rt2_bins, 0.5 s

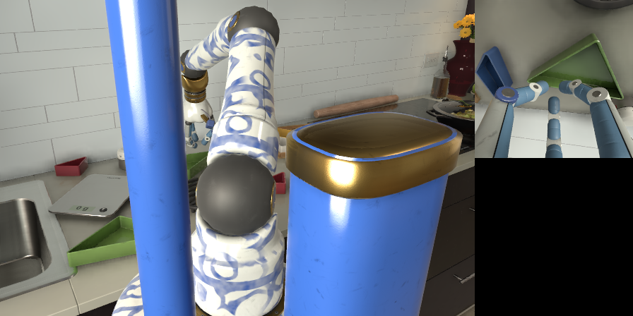R 660 -223 93, 27 -13 -95, 52 85 3, 18, tips 0 -17 146, 14 9 147, -14 9 146. Base. Camera -369 254 500, 79 -47 -38, -51 -86 -1

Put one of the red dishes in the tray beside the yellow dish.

0 143 155 132 150 117 60 222 128 128 128 128 128 128 128 128 128 128 128 128
